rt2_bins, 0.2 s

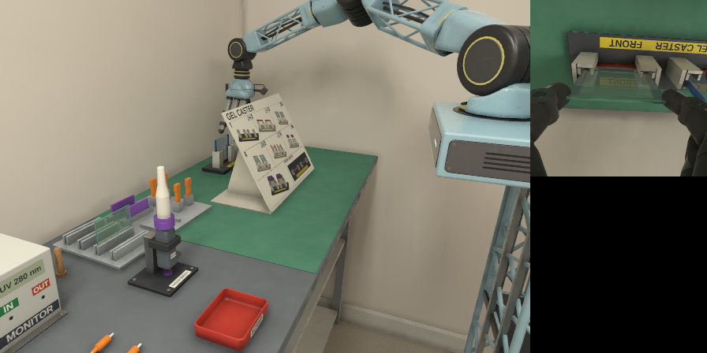R 823 -454 129, 2 1 -100, 5 100 1, 95, tips 0 -62 176, 30 94 176, 0 56 178, -30 102 174. Base. Camera 245 932 468, 30 -89 -34, -94 -33 3

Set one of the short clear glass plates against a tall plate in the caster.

0 128 128 115 128 128 128 121 128 128 128 128 128 128 128 128 128 128 128 128 128 128 128
